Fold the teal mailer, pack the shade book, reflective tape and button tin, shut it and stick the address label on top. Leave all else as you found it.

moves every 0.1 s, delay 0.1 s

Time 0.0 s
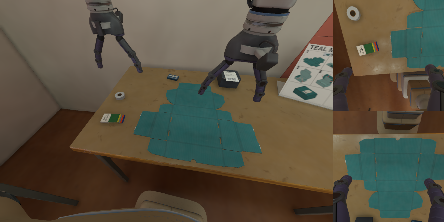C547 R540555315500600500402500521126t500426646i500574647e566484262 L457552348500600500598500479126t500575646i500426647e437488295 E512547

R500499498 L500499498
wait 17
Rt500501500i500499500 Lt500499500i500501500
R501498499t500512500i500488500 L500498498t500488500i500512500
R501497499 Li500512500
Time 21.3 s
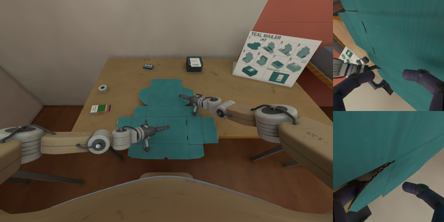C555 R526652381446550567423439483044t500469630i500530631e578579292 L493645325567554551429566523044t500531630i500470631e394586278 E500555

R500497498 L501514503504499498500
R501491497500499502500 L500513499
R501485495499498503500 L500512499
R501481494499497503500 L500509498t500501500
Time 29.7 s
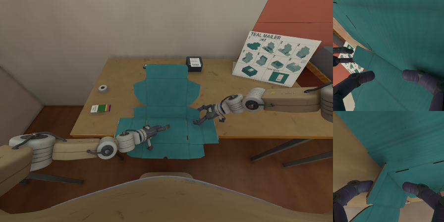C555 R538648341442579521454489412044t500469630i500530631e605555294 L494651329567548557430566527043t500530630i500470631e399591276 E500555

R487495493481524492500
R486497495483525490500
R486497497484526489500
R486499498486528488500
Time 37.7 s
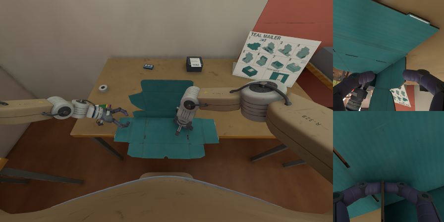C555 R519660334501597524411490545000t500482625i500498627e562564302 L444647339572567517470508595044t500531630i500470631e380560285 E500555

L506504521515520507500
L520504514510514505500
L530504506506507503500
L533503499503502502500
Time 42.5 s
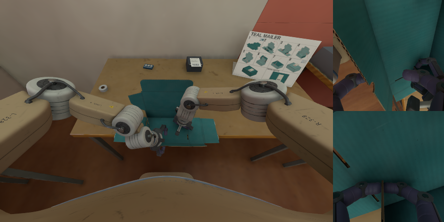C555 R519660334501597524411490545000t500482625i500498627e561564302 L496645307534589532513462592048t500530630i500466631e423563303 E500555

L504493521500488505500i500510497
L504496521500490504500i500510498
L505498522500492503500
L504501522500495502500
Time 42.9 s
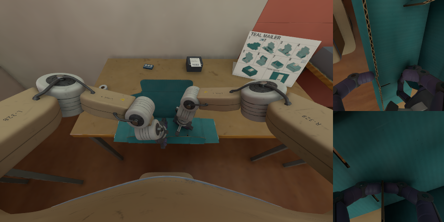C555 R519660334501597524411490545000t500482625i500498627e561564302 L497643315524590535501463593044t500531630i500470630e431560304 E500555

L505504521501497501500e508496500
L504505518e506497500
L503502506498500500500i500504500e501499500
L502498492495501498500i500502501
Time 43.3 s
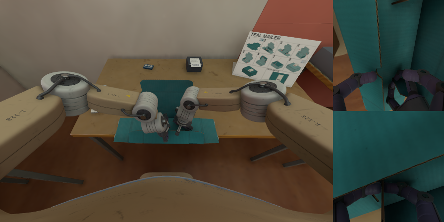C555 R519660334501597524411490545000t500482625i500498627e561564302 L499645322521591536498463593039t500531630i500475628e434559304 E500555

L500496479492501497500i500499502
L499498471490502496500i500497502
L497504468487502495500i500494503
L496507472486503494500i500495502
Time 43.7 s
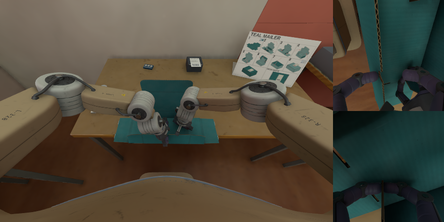C555 R519661334501597524411490545000t500482625i500498627e561564302 L499644313526593525499475597039t500530630i500475629e431560304 E500555

L497506482490502496500i500496502
L499502493495501498500i500497501
hold
hold
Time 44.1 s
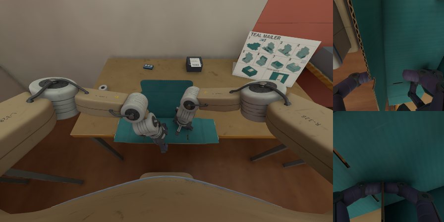C555 R519661334501597524411490545000t500482625i500498627e561564301 L498647307531594513500486599044t500531630i500470631e425563303 E500555

L500499499
L497499498i500500499
L484500493498501499500
L469502487495501498500
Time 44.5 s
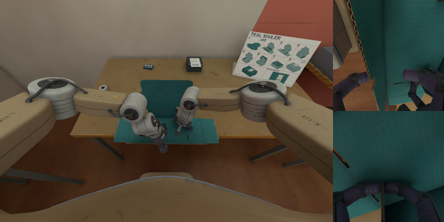C555 R519661334501597524411490545000t500482625i500498627e561564301 L497646307532594513500487599045t500531630i500469631e425563303 E500555

L458503485493501498500i500501500
L454503487493501497500
L448503492494501497500
L446503497495501497500e445491480
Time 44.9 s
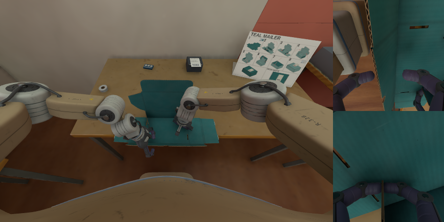C555 R519661334501597524411490545000t500482625i500498627e561564301 L479648301535594504501495600044t500531630i500470631e407563300 E500555

L448502500496501496500e448490476
L454501502497501495500
L465501508499500496500
L477501515500500497500
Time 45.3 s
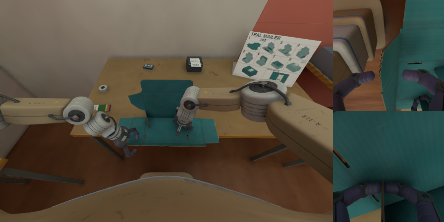C555 R519660334501597524411490545000t500482625i500498627e562564302 L461649301540592499502500600044t500531630i500470631e386560290 E500555

L489500523
L497499528
L502499530
L504498530
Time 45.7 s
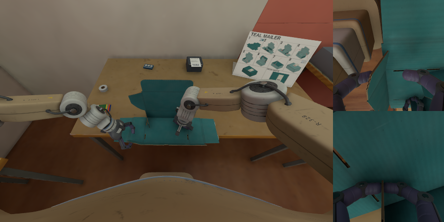C555 R519660334501597524411490545000t500482625i500498627e562564302 L454649310543590499502500600045t500531630i500470631e383559288 E500555

L508498527500499502500i500501499
L512499523500500503500
L519499518500500504500i500502499
L523499512501500504500
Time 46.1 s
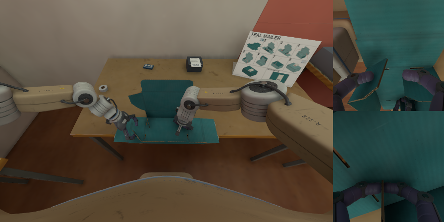C555 R519660334501597524411490545000t500482625i500498627e562564302 L457649321541591499502500600045t500531630i500469631e390558294 E500555

L529498507501500504500
L530499503i500502500
L531499500500499502500
L529499498500499502500
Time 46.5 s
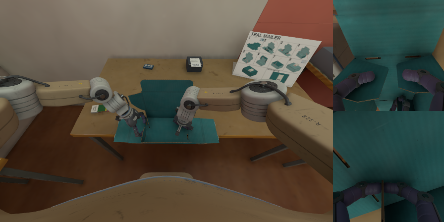C555 R519660334501597524411490545000t500482625i500498627e562564301 L467649325537593499503500600044t500531630i500470630e401559299 E500555

L529499497
L527499498502502501500
L522498498506510502500e520495506
L516496498511518502500i500499501
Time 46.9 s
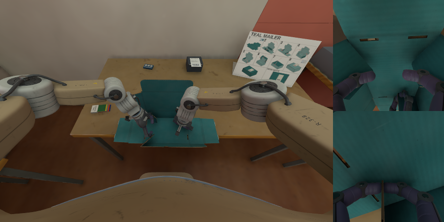C555 R519660334501597524411490545000t500482625i500498627e562564301 L480649324535594500504499600043t500530630i500471630e411560302 E500555

L512495498514525501500
L509496498514526500500
L505497499510518500500i500499500
hold
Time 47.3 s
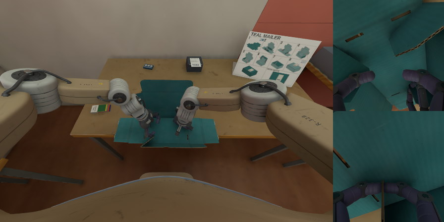C555 R519660334501597524411490545000t500482625i500498627e561564301 L484648324535594505537481591043t500530630i500471631e415557304 E500555

L501499499
Li500499500
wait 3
L501499500
hold
hold
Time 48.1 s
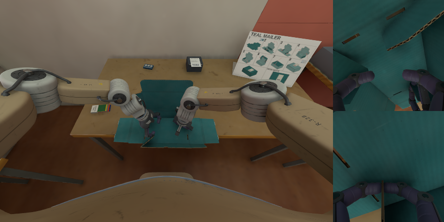C555 R519660334501597524411490545000t500482625i500498627e561564301 L484648324535594506539480590044t500530630i500470631e415556304 E500555

hold
L498500500496488500500t500502500i500498500
L495501500493477499500
L491502500491472498500i500497500
L489501500492475498500
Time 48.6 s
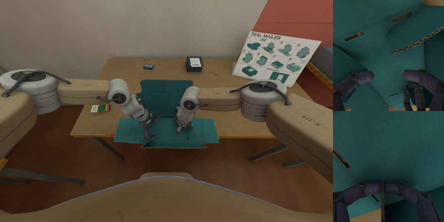C555 R519660334501597524411490545000t500482625i500498627e561564301 L483648324534594507525484596047t500532630i500469631e414558303 E500555

L486500500496485499500
L483499500500494500500
L482498500503498500500
L483497500507499500500
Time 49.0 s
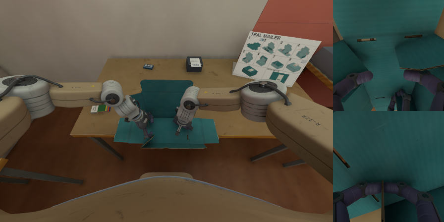C555 R519660334501597524411490545000t500482625i500498627e561564301 L478648325534594509501491600049t500532630i500467631e408560301 E500555

L491494500516498499500i500500499
L496491501524496499500e479506489
L494489501526495498500i500501500e477509486
L488491501523496497500e472511481
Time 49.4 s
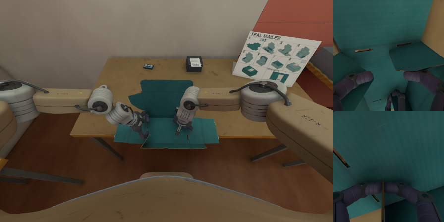C555 R519660334501597524411490545000t500482625i500498627e562564301 L473646326535589528497471596049t500532630i500467630e399561298 E500555

L473495500514498496500
L460498500506500494500
L457500500502501493500
L463500501501502494500
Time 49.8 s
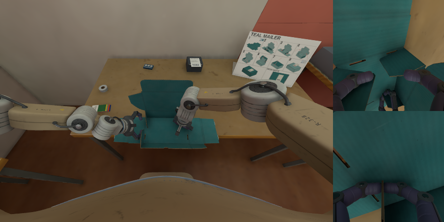C555 R519660334501597524411490545000t500482625i500498627e561564302 L462644327538579548492452587048t500532630i500468630e384562288 E500555

L478499500
L492499500
hold
hold
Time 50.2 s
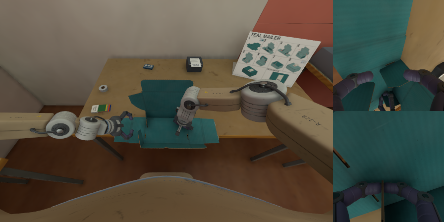C555 R519661334501597524411490545000t500482625i500498627e562564302 L452644327543577548491451587048t500532630i500468630e375561280 E500555

L489501487499501497500t500495500i500506500
L477504474497501493500t500499500i500503499
L470507465496500487500t500493498i500513496
L475507467495497481500t500494500i500505500
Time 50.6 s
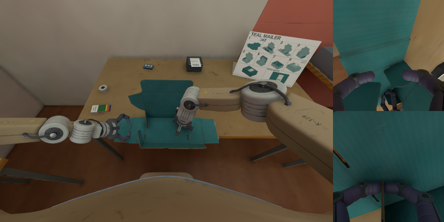C555 R519660334501597524411490545000t500482625i500498627e562564301 L447645322546576546490454588042t500530630i500471630e370560274 E500555

L484505473493493476500i500504501
L494503480492490473500t500497501i500501502
L500502484492489471500t500501500i500503500
L501503485491489471500t500493496i500514494
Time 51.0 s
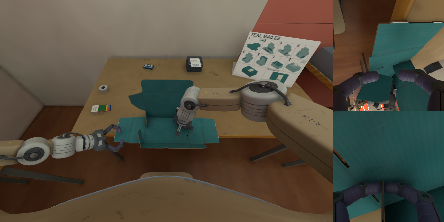C555 R519661334501597524411490545000t500482625i500498627e562564302 L441648311564563544469469590030t500524630i500477630e364562261 E500555

L501503485491489472500t500499500i500500501e506522491
L501503485491488471500i500497502e509527490
L502503484491488471500
L503503485492488471500
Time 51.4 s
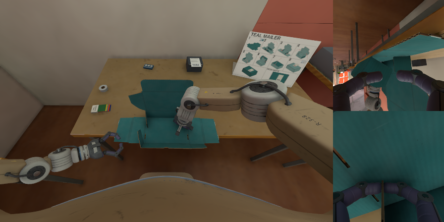C555 R519660334501597524411490545000t500482625i500498627e562564302 L441648306578539549448498585024t500522629i500481630e366570257 E500555

L503503485492488471500
L503505485492488472500
L502513489493490478500
L502522495496493486500
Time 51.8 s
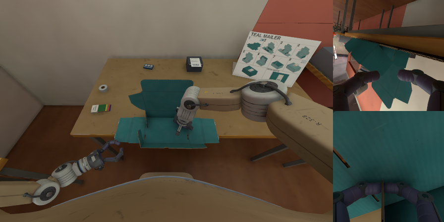C555 R519660334501597524411490545000t500482625i500498627e562564302 L442649300580514558441531574028t500523630i500478631e373585248 E500555

L503527500
L502526502
L501517503
L501507501499499500500
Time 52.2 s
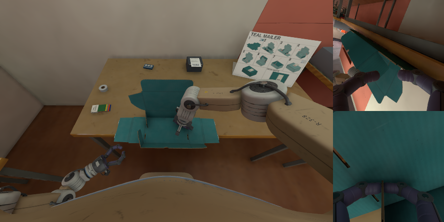C555 R519660334501597524411490545000t500482625i500498627e562564302 L442658299578506562442541570028t500523630i500478631e388599240 E500555

hold
hold
hold
hold
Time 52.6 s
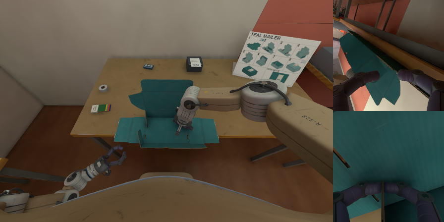C555 R519660334501597524411490545000t500482625i500498627e562564302 L442661299578506562441542569028t500523630i500478631e391601240 E500555

L501498501
hold
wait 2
Li500498509
Li500485509
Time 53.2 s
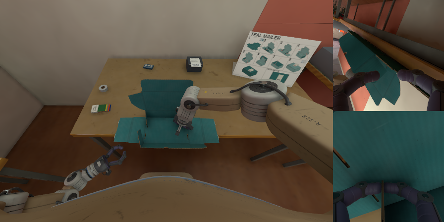C555 R519660334501597524411490545000t500482625i500498627e562564302 L442661300578506563441542569028t500523630i500478631e390601240 E500555

Li500486509
Li500480507
Li500483506
Li500483504
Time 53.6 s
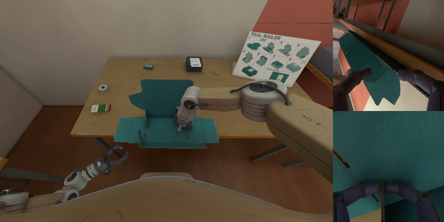C555 R519660334501597524411490545000t500482625i500498627e562564302 L442661300578506563441542569047t500523630i500459644e390601240 E500555

Li500483503
Li500484501
Li500484500
Li500484498
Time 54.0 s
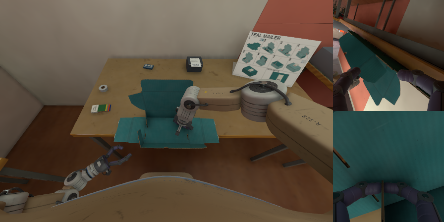C555 R519660334501597524411490545000t500482625i500498627e562564302 L442661300578506563441542569068t500522630i500439647e390601240 E500555

Li500485498
Li500489498
L501499501
L502499509i500499499
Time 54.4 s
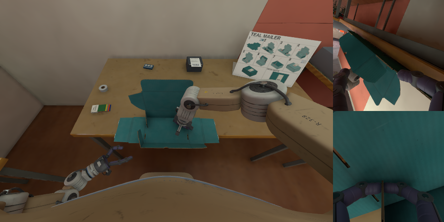C555 R519660334501597524411490545000t500482625i500498627e562564302 L442661300578506563441542569085t500523630i500421645e390601240 E500555

L503498518
L503498523
L503497523501500501500
L503491520502501506500
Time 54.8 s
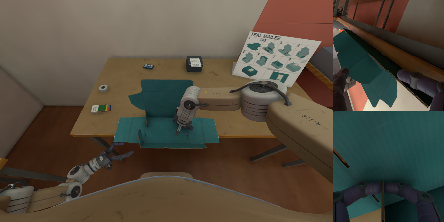C555 R519660334501597524411490545000t500482625i500498627e562564302 L443661307578506563441542569085t500523630i500421644e392601243 E500555

L503484514504503512500
L503478507505505520500
L504473502507506526500e454444536
L507471499508507530500e460441530
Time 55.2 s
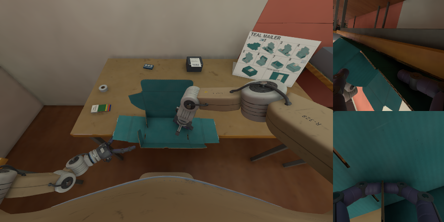C555 R519660334501597524411490545000t500482625i500498627e562564302 L444654313578518560438525574085t500523630i500421644e382592253 E500555

L511471498509507532500e470448520
L518471494510507531500
L524471491512505530500
L528474488514503526500
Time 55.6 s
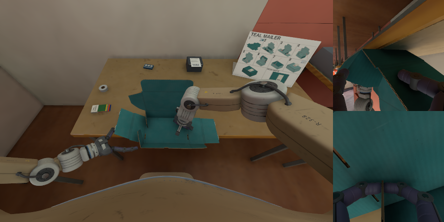C555 R519660334501597524411490545000t500482625i500498627e562564302 L449644311569542558441487580086t500523630i500421644e369572262 E500555

L530477488515501521500
L527482494515501516500
L522486503513501513500
L518488511512503511500
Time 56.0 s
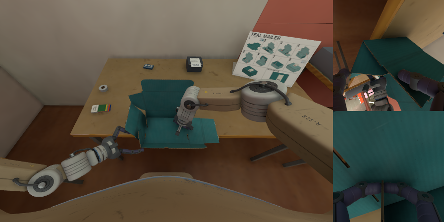C555 R519660334501597524411490545000t500482625i500498627e562564302 L459636309557548566451455575086t500523630i500421644e371574263 E500555

L515489516510504510500
L516488520509505510500
R500512495 L519487520508506510500i500501501e511497521
L523488519506510513500i500503503
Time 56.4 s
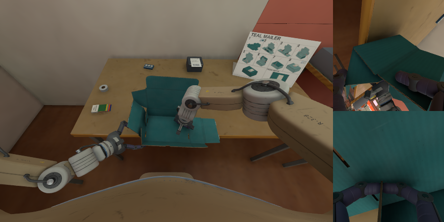C555 R521659335502597525411490545000t500481625i500497626e564564302 L462633313553548570461441571084t500519626i500419643e375577267 E500555

L529489518503515516500i500507504
R502500500500500500500 L500500499500499499500i500511506
R502502500 Li500514506
L494502495t500503502i500510504
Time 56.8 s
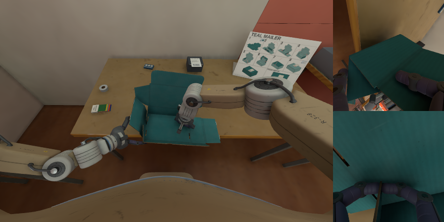C555 R521658335502597524412490546000t500481625i500496625e565562302 L466632317554551567475434571083t500519627i500420645e377574272 E500555

Ri500491494 Li500507502
Li500504501
hold
R499501497 L501500499
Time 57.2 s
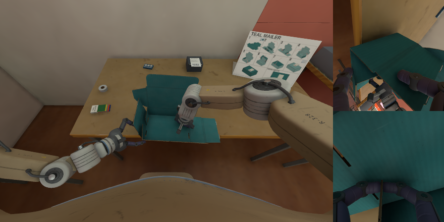C555 R521658335502597525412490546000t500482628i500497628e563563302 L463632315553550569469435570079t500522630i500427647e375576269 E500555

R500503497 L501503499
R500506497500499501500 L501506499i501502501
R501507497 L501507499
R501508497500499501500 L502505500
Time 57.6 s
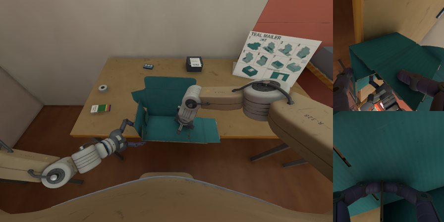C555 R521660335502597525411490545000t500482627i500497628e563564301 L463634315553550569469435570079t500522629i500427647e376576269 E500555

R501511497 L501502500
R501512497499499501500
L501500500
R501511497i500491496
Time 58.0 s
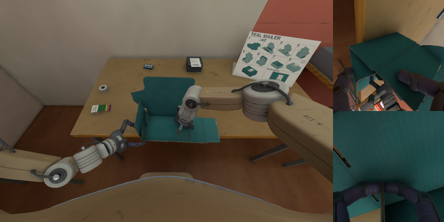C555 R521660336501597524411490545000t500482625i500498627e563564302 L463636316553550569469435570079t500522629i500427648e376577269 E500555

hold
hold
R503511497 L505494504
R504511497 L509489509502501500500
L512486512502503501500
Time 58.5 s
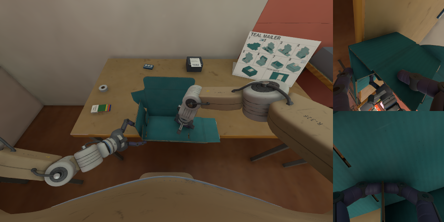C555 R521660336501597524411490545000t500483625i500498627e563564302 L464634317553550569469435570080t500522629i500426647e377577270 E500555

L514487511502505504500
L518489510500510510500
L522493508498515515500e510470534
L523497506494515519500e520460545
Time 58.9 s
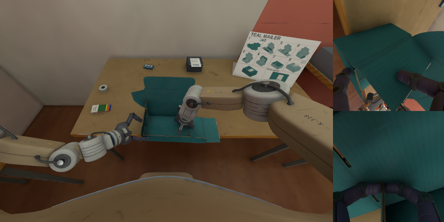C555 R521660336501597524411490545000t500483625i500499627e564564302 L470631321555554564483432571081t500522629i500425647e379573276 E500555

L523501506491513522500e536450555
L520506508487511523500e550449554
L517510510482510522500i500503501e559453546
L513514509478508521500e559467533
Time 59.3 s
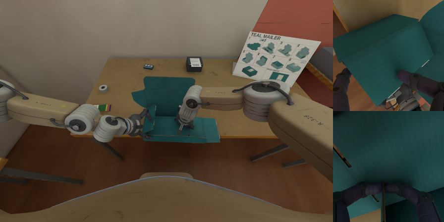C555 R521661336501597524411490545000t500483624i500499627e564564302 L479633323548575545515442580081t500522629i500425647e392556296 E500555

L512517507475507520500e559479524
L509520502474503519500e561488517
L507521496475499518500e559497510
L505514495482498513500
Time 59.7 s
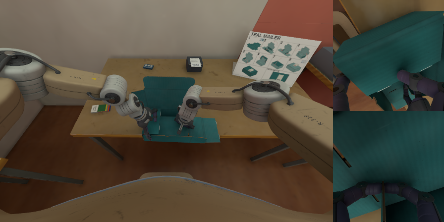C555 R521660336501597524411490545000t500483624i500499627e563564302 L482640324528595513532478592079t500522629i500427647e414546306 E500555

L503506496i500501500
hold
hold
hold
